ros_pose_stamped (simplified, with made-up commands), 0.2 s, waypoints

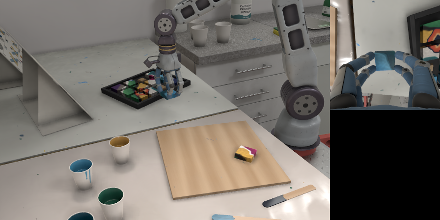R 736 -213 971, 1 0 -100, 17 -98 0, 44, tips 18 -30 146, 18 30 147, -18 30 146, -18 -30 146. Camera 1116 843 1484, -29 -84 -47, -94 34 -5
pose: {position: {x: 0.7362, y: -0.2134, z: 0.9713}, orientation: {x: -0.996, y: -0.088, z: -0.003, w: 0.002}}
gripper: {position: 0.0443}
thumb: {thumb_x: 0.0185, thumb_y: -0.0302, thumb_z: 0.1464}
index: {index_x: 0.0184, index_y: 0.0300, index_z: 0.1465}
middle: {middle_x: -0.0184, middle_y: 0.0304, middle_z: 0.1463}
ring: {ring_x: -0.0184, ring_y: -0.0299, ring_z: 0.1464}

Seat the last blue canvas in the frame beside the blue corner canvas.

pose: {position: {x: 0.7243, y: -0.2771, z: 0.9712}, orientation: {x: -0.991, y: -0.136, z: -0.001, w: -0.002}}
gripper: {position: 0.0293}
thumb: {thumb_x: 0.0185, thumb_y: -0.0267, thumb_z: 0.1457}
index: {index_x: 0.0184, index_y: 0.0250, index_z: 0.1460}
middle: {middle_x: -0.0184, middle_y: 0.0249, middle_z: 0.1453}
ring: {ring_x: -0.0184, ring_y: -0.0248, ring_z: 0.1454}
